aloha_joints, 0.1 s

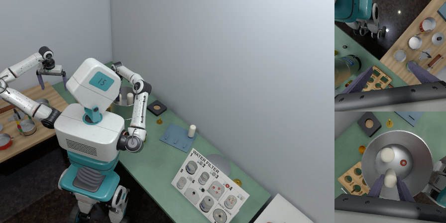R joints 123 -8 -125 62 -42 77 129, 499 45 280, 0 0 -100, -97 -25 0, 44. L joints 10 116 19 113 -54 104 -131, 301 386 406, 0 0 -100, -32 95 0, 128. Torso joints 352. Base. Camera -756 -521 1586, 69 11 -72, 28 -95 11
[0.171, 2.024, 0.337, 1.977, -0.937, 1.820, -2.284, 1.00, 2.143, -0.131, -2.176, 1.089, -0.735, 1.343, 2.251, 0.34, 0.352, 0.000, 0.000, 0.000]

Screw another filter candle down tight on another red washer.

[0.167, 2.026, 0.338, 1.975, -0.937, 1.818, -2.285, 1.00, 2.164, -0.150, -2.227, 1.090, -0.679, 1.319, 2.575, 0.44, 0.352, 0.000, 0.000, 0.000]
